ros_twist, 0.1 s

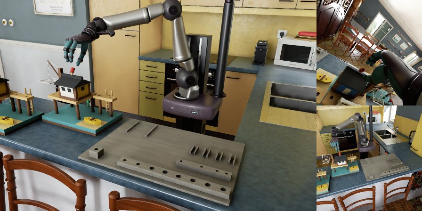R 487 -365 269, 46 -1 -89, 89 -2 46, 34, tips 15 23 124, 23 71 125, 6 72 125, -10 40 66, -21 39 59. Base. Camera 1315 393 496, -85 -37 -36, -41 91 3

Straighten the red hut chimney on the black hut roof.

twist: {linear: {x: 0.002, y: 0.010, z: -0.008}, angular: {x: 0.00, y: -0.14, z: -0.05}}
gripper: {position: 0.028}
thumb: {thumb_x: 0.000, thumb_y: 0.016, thumb_z: -0.005}
index: {index_x: 0.000, index_y: 0.000, index_z: 0.000}
middle: {middle_x: 0.000, middle_y: 0.000, middle_z: 0.000}
ring: {ring_x: 0.000, ring_y: 0.000, ring_z: 0.000}
little: {little_x: 0.000, little_y: 0.000, little_z: 0.000}
cmd_vel: {linear: {x: 0.000, y: 0.000}, angular: {z: 0.00}}
